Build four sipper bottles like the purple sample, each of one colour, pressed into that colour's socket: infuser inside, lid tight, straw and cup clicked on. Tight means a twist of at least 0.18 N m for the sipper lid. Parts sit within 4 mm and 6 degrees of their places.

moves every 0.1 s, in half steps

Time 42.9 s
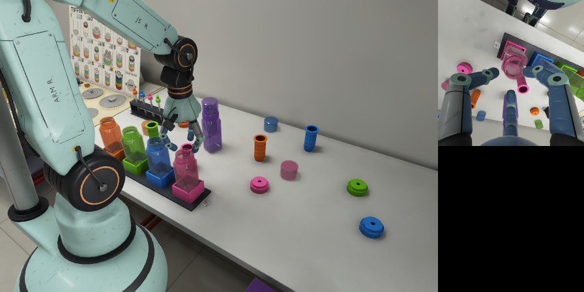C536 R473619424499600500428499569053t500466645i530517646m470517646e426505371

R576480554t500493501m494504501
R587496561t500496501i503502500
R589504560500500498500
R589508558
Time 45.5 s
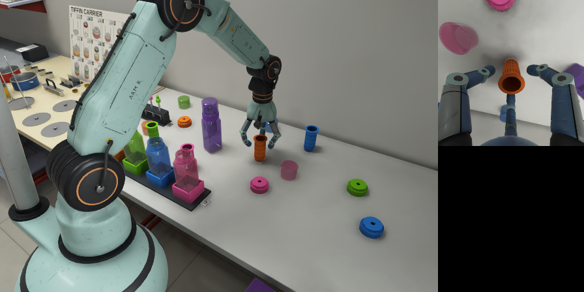C536 R525647462500600500428500569062t500462646i534519646m466519647e474531415

Rt500512500i490495500m510494500
Rt500512500i490494500m510494500
Rt500505500i490494500m510495500
Rt500505500i496498500m504498500
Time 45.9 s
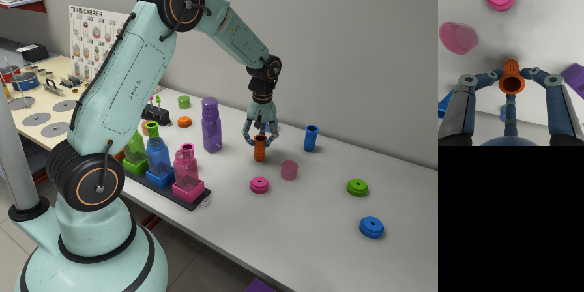C536 R525647462500600500428500569035t500476647i522513647m478513647e474531415

Rt500501499i499500499
Rt500507498i494497497m507496497
Rt500511495i487492493m514492493
Rt500513495i483490492m517490491
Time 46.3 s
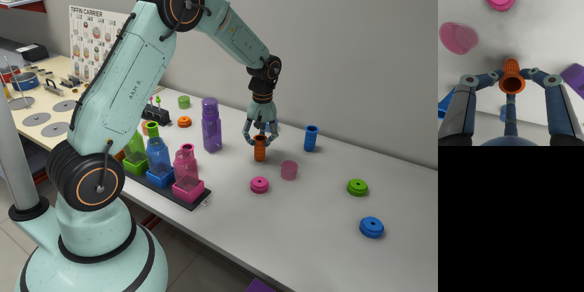C536 R525647462500600500428500569032t500478646i522513646m479512647e474531415

R500494500
R498466498500504500500
R494436497500506500500m516492492
R479414488500506500500
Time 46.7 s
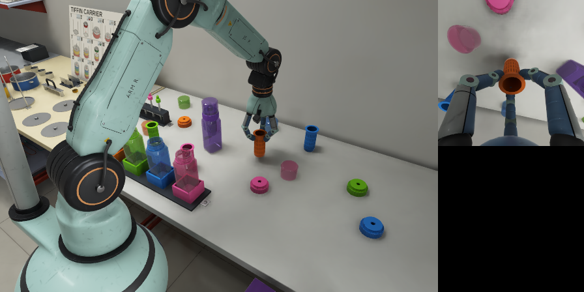C536 R524640461500600500429500571031t500478646i521512646m479511646e471528413

R462408482500506500500
R441414478500508500500
R425424476500508502500
R413438480498506502500
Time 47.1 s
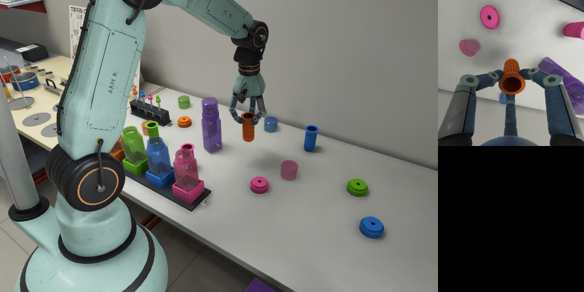C536 R513621457501600501433500575031t500478646i522512646m479511646e458516403

R404448485498506502500
R398456489498508502500
R397462493498508502500m516493493
R393468500500506502500
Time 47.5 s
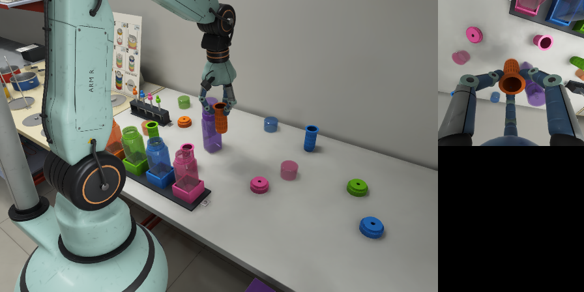C536 R492611454501600500438501578031t500478646i522512646m479511646e443509392

R392472506500506502500
R392474510498508502500
R393478514498508504500
R393480518500506504500
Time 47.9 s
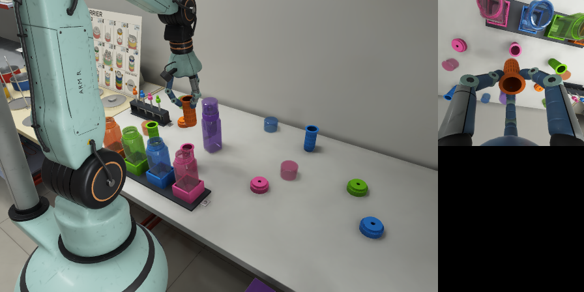C536 R468605456501600500442501581031t500478646i522512646m479511646e436506383

R393482518500506502500
R394482522500506502500
R392484524500508504500
R392486526498508504500
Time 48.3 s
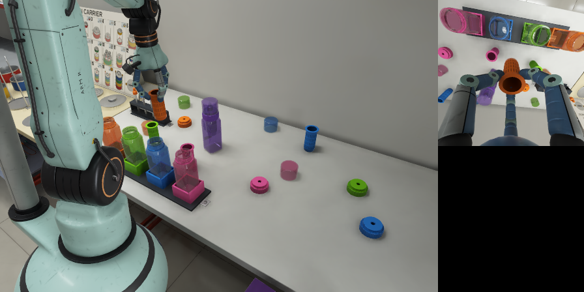C536 R445601460501600500446500584031t500478646i522512646m479511646e434506379

R392488528498506502500
R392490528500506502500
R390492528500508502500
R390496528500508504500m517494493
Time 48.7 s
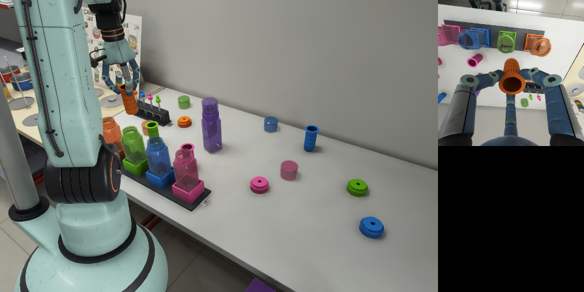C536 R422598465501600500451501587031t500478646i522512646m479511646e434506384

R394502528500506504500
R412512520500506502500
R435522513500506502500
R465516508
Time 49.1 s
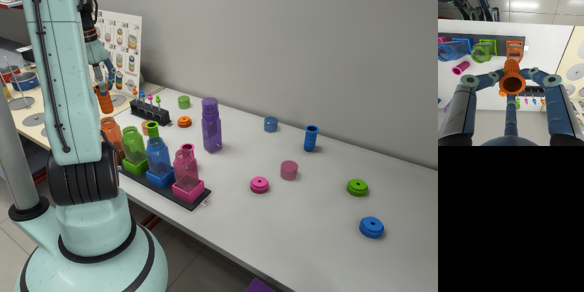C536 R403600469501600500455500589031t500478646i522512646m480512646e431508392

R488506503
hold
hold
R500516496500500502500
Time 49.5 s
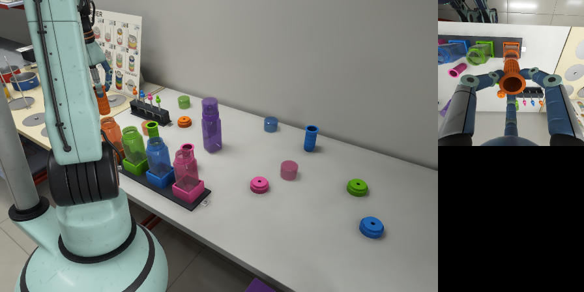C536 R401601470500600500456500590031t500478646i522512646m480512646e431508393

R500530496
R502534498502500502500i483492492m516492492
R502536498
R500552500
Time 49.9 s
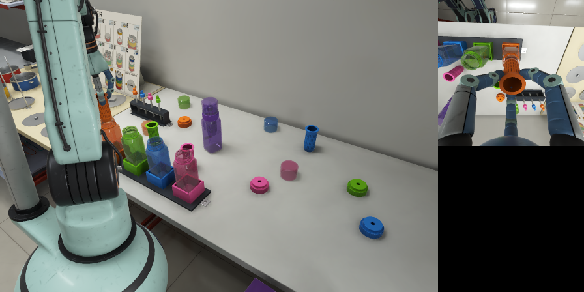C536 R401608469499600501456498590031t500478646i522513646m479512646e430508394

R500568500
R500568500
R500558500
R500536500
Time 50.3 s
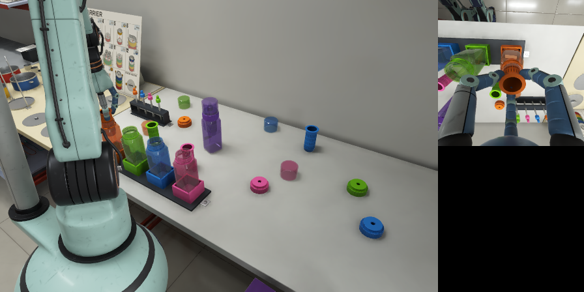C536 R401623469499600501455499590031t500478646i522513646m479512646e428510401

R500516500
hold
hold
R500508500t500508497i487494496m513495495
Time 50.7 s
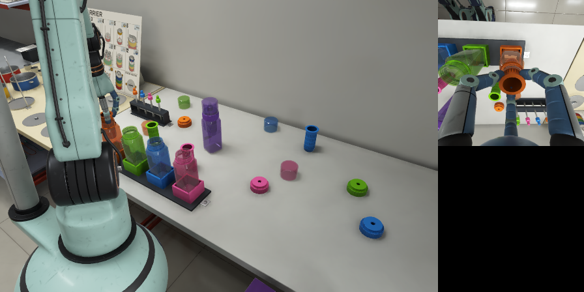C536 R401624469498600501455498589031t500478646i522513645m479512646e428511402

R500512498t500503499i496498499m504498499
Rt500499500i501501500m499500500
R502508500498502498500t500496500i503502500m498501499
R504488502t500494501i505502501m497502500
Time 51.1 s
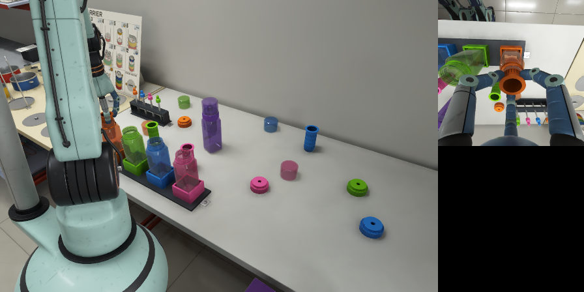C536 R401624469498600501456498590034t500477646i522513645m477513647e428511402

R511466507t500481501i515508502m487508500
R535458522t500484500i514508501m488507500
R561464537t500489500i510506501m492505500
R574478548t500498500i502501500
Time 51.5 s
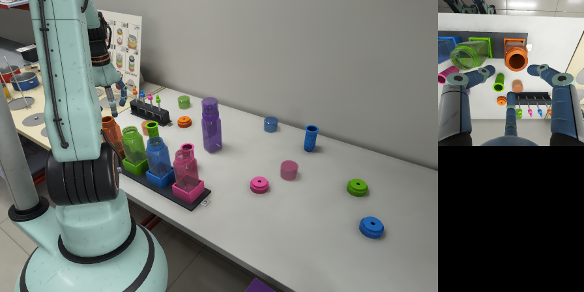C536 R408617474499600501456499590065t500460646i536521646m466520646e430510401

R578492552i499499500
R578510550500500498500i498499500
R574528546
R561554537
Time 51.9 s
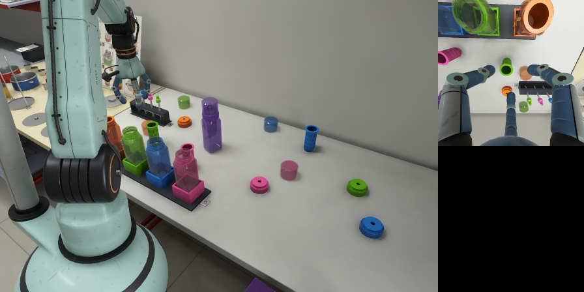C536 R425619485499600500456500590064t500460647i535520647m466520647e433513409

R541574526
R522576514
R509562505502500498500
R502536500
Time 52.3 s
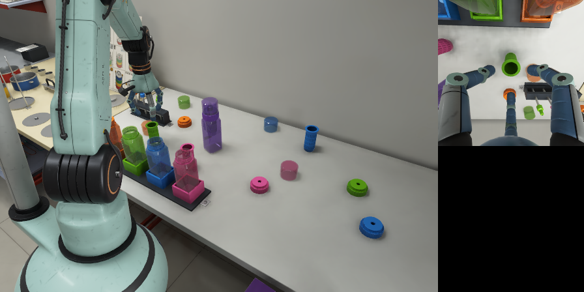C536 R431634488499600500456500590064t500460647i535520647m466520647e435519418

R500512498500500498500
hold
hold
R498524500
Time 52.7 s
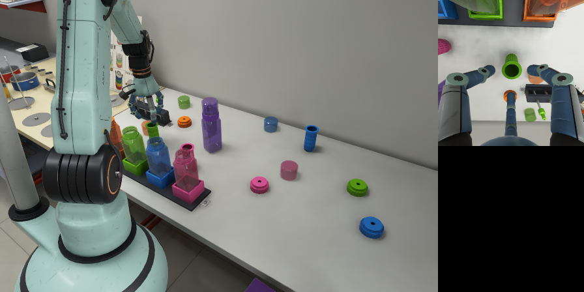C536 R431635488500600500456500590064t500460647i535520647m466520647e435519419

R498548500
R498554500
R500546500
R500526498
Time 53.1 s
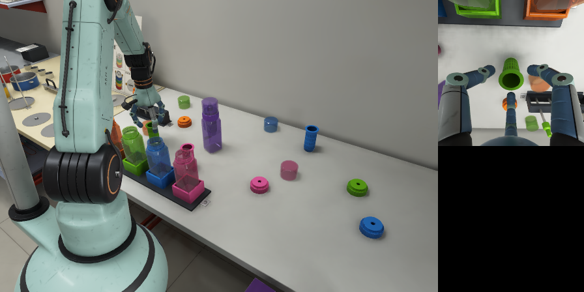C536 R431646488500600500456500590064t500460647i535520647m466520647e435523425

R500510498
hold
hold
Rt500512500i490494500m510494500
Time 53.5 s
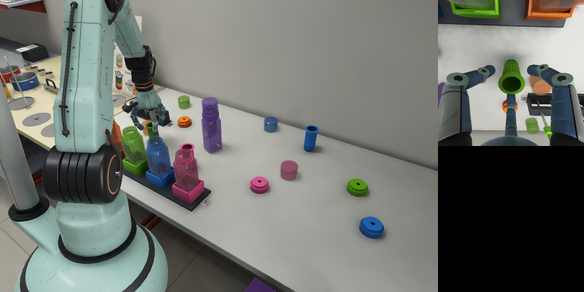C536 R431647488500600500456500590063t500461647i535520647m466520647e435523426

hold
Rt500512500i489494500m510494500
Rt500511500i489494500m510494500
Rt500503499i496498499m503498499
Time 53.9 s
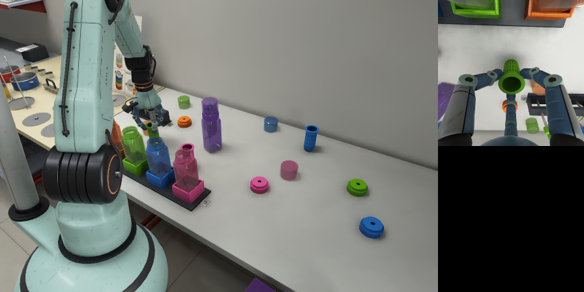C536 R431647488500600500456500590034t500476647i522513647m478513647e435523426

Rt500507497i491495496m509495496
Rt500511495i486492493m514492493
Rt500513495i484491492m516491492
R500484500i485491493m516491493
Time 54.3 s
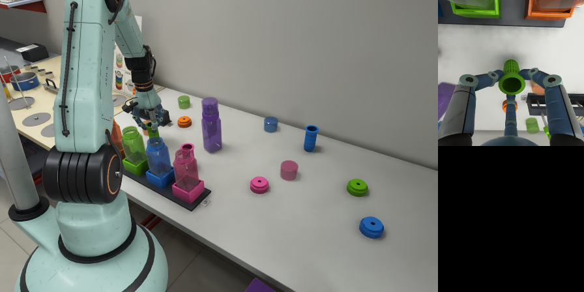C536 R431647488500600500456500590032t500478646i521512646m479512646e435523426

R500456500t500511496
R500428500
R500410498
R497402494
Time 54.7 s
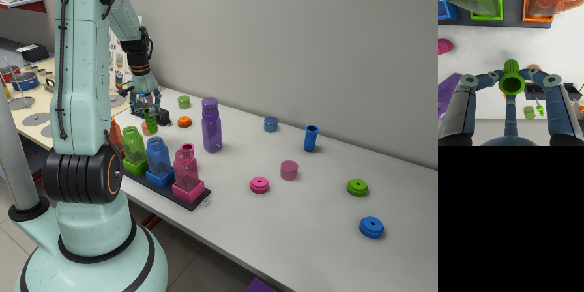C536 R431630488500600500456500590031t500478646i521512646m479512646e435518417

R497402488
R493404477
R492410461
R488424443
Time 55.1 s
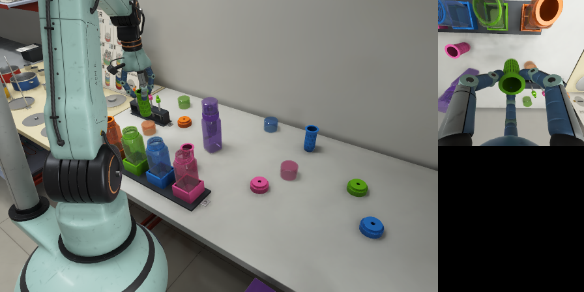C536 R429610481500600500456500590031t500478646i521512646m479512646e434511404

R482440428
R480458414
R480472408
R480486412
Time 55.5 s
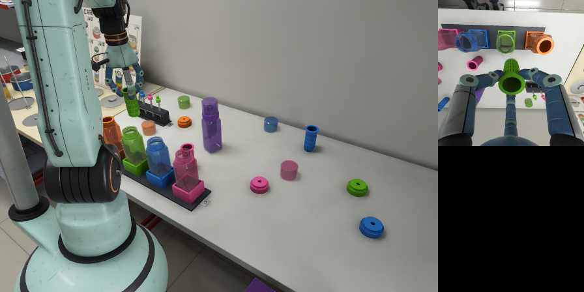C536 R425601462500600501456500590031t500478646i521512646m479512646e435506384

R484500425
R488506451
R496504478
hold
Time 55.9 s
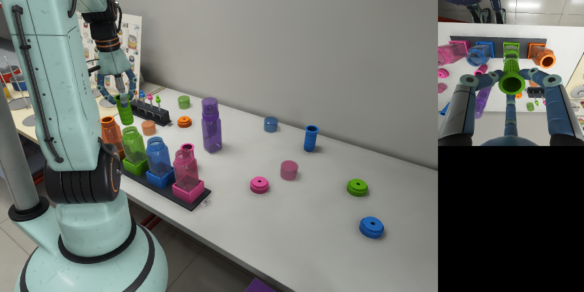C536 R424601453500600500456500590031t500478646i521512646m479512646e436506373

Rm516493493
hold
R500508500
R500522498
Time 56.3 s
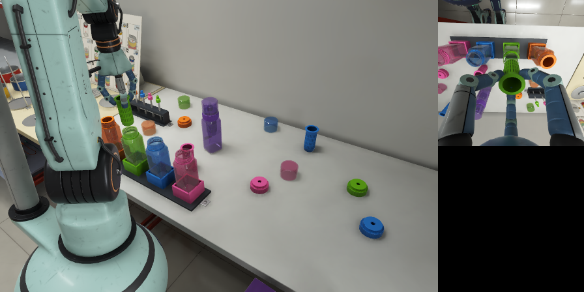C536 R424603453500600500456500590031t500478646i522512646m479512646e436506374

R500532498
R500532500
R500542500i484493493m515492493
R500562500
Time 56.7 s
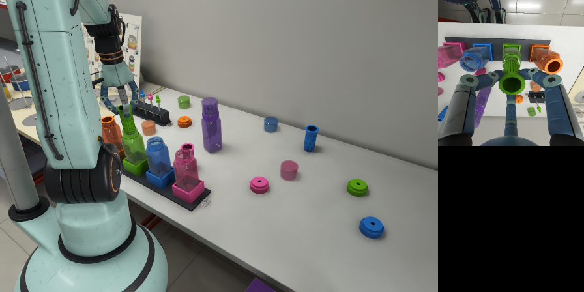C536 R424612453500600500456500590031t500478646i521512646m479512646e435506377

R500570500
R500562500
R500544498
R500524498
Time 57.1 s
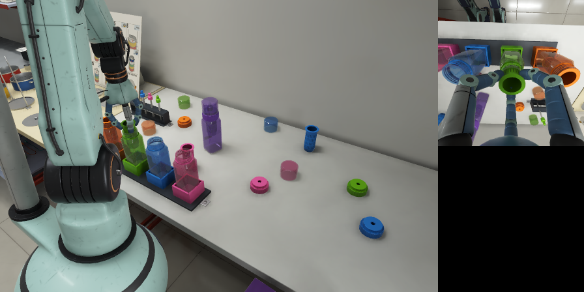C536 R423624453500600500456500590031t500478646i521513646m479512646e434507385

R500510500
hold
hold
R500508500t500506498i492496497m508496497
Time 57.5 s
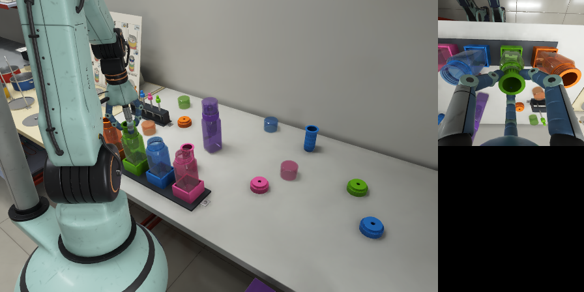C536 R423624453500600500456500590031t500478646i521512646m479512645e434507386

R502512500t500501500i499500500m501500500
Rt500498500i502501501m498501501
R502506498t500496500i503502501m496502501
R506484497t500489499i510506501m489506501
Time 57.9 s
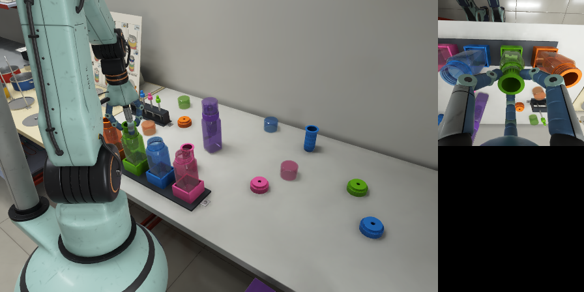C536 R424624453500600500456500590037t500474646i523513645m476513646e434507386

R517458492t500484500i516509501m485509500
R548452483t500488500i512507500m490506500
R581464471500500500500i506503500
R599480471t500499500i500500501m500501500
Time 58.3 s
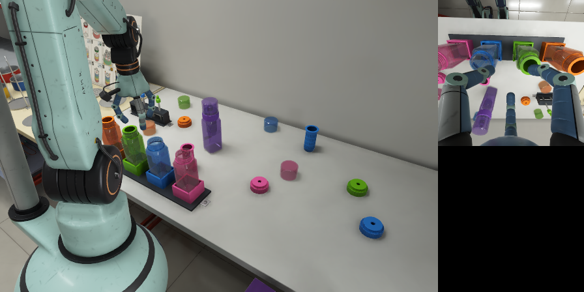C536 R437615449499600500456499590065t500460646i536521646m465520646e435506376

R606490474i499499500
R608498480i499499500
R611504484
R612506490
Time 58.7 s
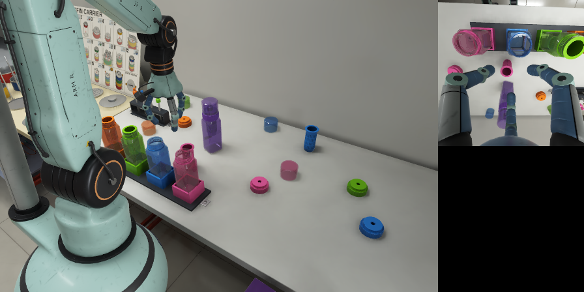C536 R460615445498600500456499590064t500460646i535520646m466520646e433505376

R614508493
R610510496
R613512499
R613512503
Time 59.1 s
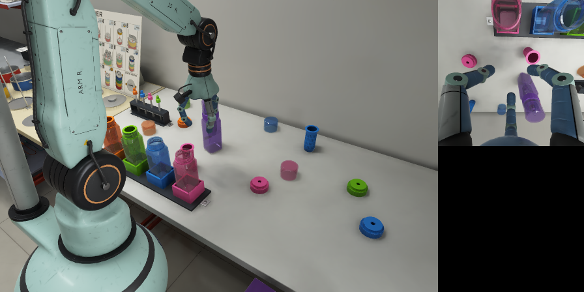C536 R485617445498600500456500590064t500460646i535520646m466520646e439507386

R612512508
R612514512502500496500
R610516516
R609516520
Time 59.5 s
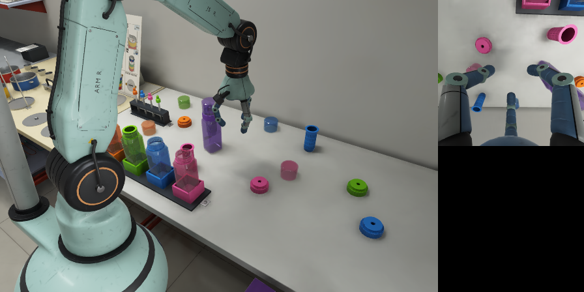C536 R509620448499600500456500590064t500460646i535520646m466520646e451512396

R609516524
R610516526
R608518530
R606520534
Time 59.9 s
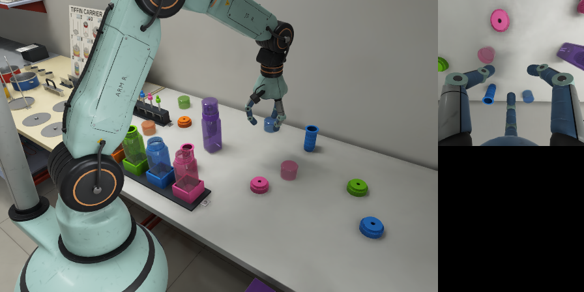C536 R532624454499600500456500590064t500460646i535520646m466520646e468522405

R605520537
R603520541
R602522547
R600526551
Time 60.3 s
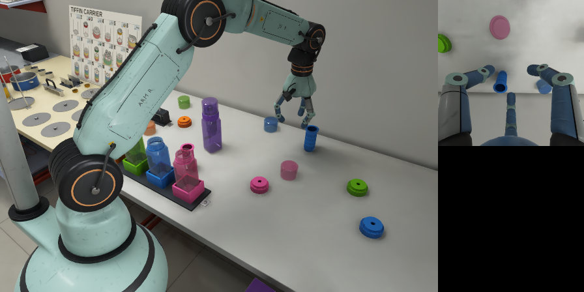C536 R554628463499600500456500590064t500460646i535520646m466520646e484538414

R592530552
R578536548
R557538540
R531526523
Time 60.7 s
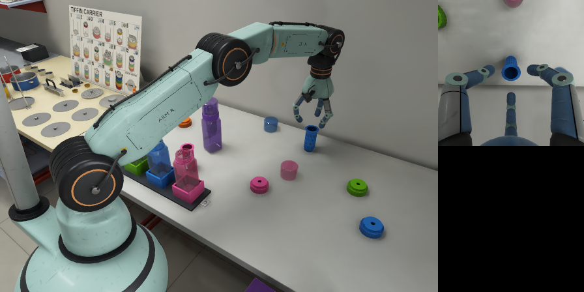C536 R569635472499600499456500590064t500460646i535520646m466520646e498563421

R509510509
hold
hold
R500526502
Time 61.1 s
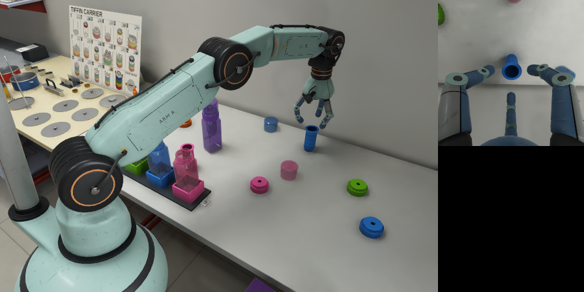C536 R569636473500600500456500590064t500460646i535520646m466520646e499566422

R500550504
R500556502
R500544500
R498526500
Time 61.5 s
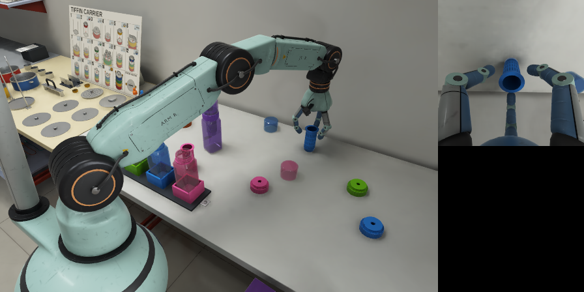C536 R569647473500600500456500590064t500460646i535520646m466520646e500569422

hold
R500500500
hold
Rt500505500i495497500m504497500
Rt500512500i490494500m510494500
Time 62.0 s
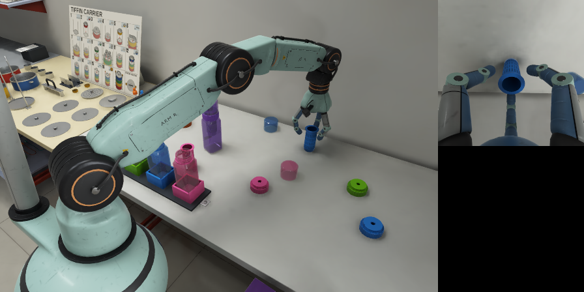C536 R569647473500600500456500590059t500463646i533519646m467519646e500569422

Ri490494500
Rt500512500i490494500m510494500
Rt500510500i490495500m510494500
Rt500503499i496498499m504498499
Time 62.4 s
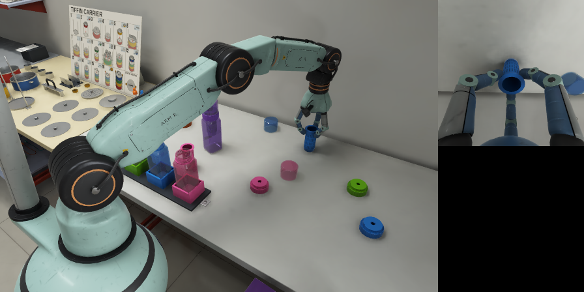C536 R569647473500600500456500590033t500476647i522512647m478513647e500569422

Rt500499500i499500500m500500501
Rt500505498i494496497m506497497
Rt500511497i487493495m512493495
Rt500514495i483490492m517490492
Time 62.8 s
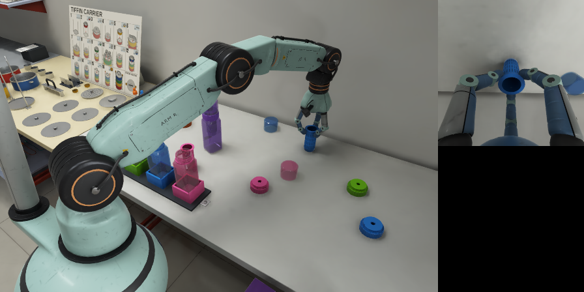C536 R569647473500600500456500590031t500478646i521512646m479512646e500569422

R498496500
R492476497
R479452494
R450444487
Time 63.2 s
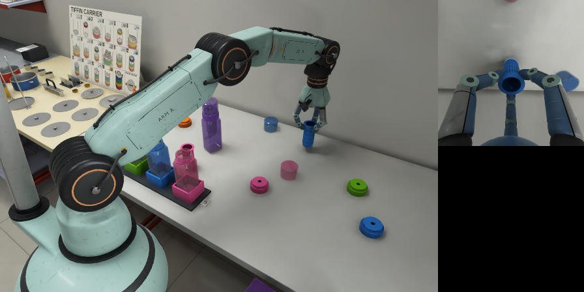C536 R566641472500600500456500590030t500478646i520512646m479512646e497563422

R423446478
R409450474
R405456474
R405460474
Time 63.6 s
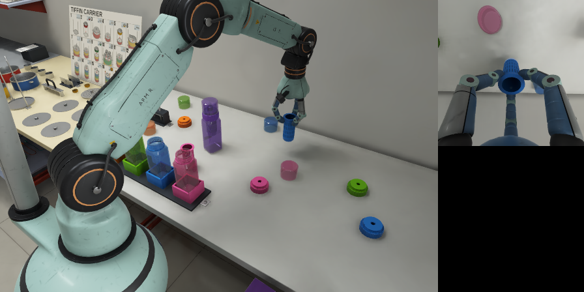C536 R546630467501600501456500590030t500478646i520512646m479512646e483539416

R406462472
R404462472
R405462474
R403464475
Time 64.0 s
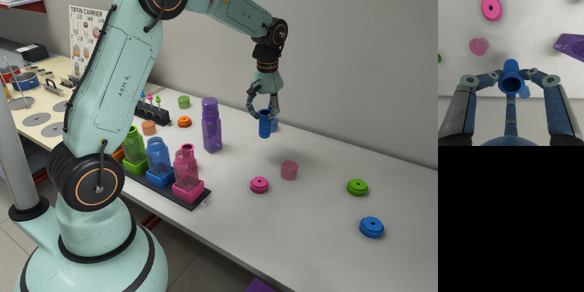C536 R525622461501600501456500590030t500478646i520512646m479512646e468523408

R405466474
R405466474
R405466474
R403466475
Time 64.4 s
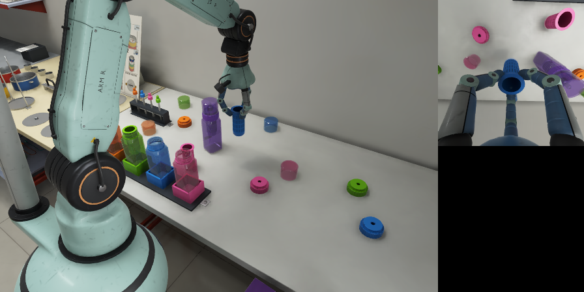C536 R504615454501600501456500590030t500478646i520512646m479512646e452513399

R403466475
R402466473
R405468474
R405470474
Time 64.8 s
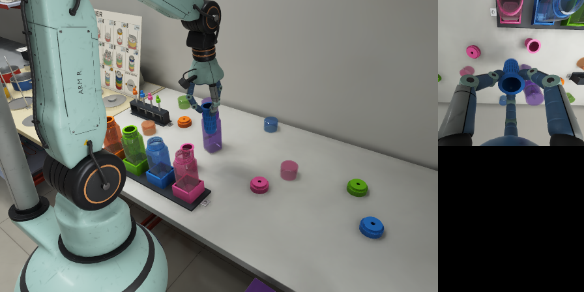C536 R483608448501600501456500590030t500478646i520512646m479512646e438507386

R403470475
R403470475
R403472475m516492493
R401476475498500504500
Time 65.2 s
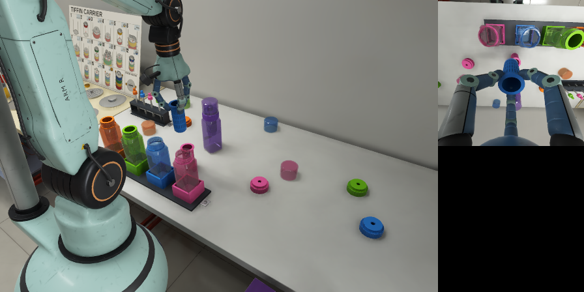C536 R462602442502600501456500590030t500478646i520512646m480512646e429505370

R405480474
R421494479
R442508484
R469508495
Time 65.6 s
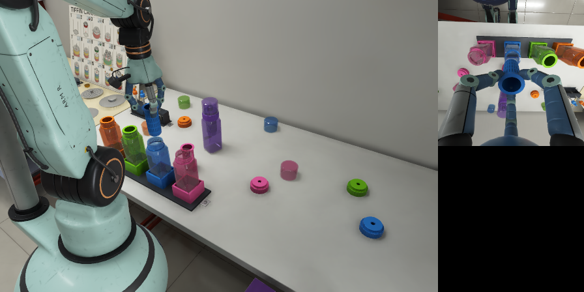C536 R447601437501600500456500590030t500478646i520511646m480512646e429506358

R490502501
hold
Ri484492492
R500502500
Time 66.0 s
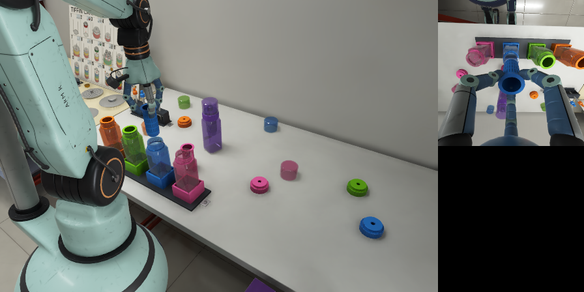C536 R446601437500600500456500590030t500478646i520512646m480512646e429506358

R500514500
R500528500
R500532500
R500534500
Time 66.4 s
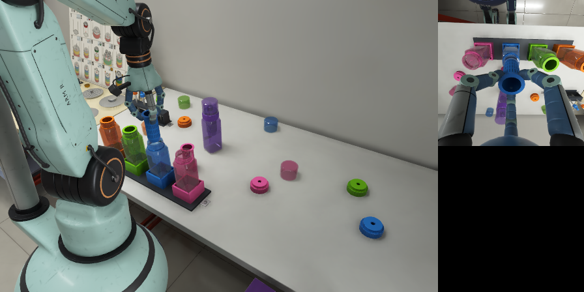C536 R446607437500600500456500590030t500478646i520512646m479512646e430506360

R500552500
R502568500
R502568500
R500556500
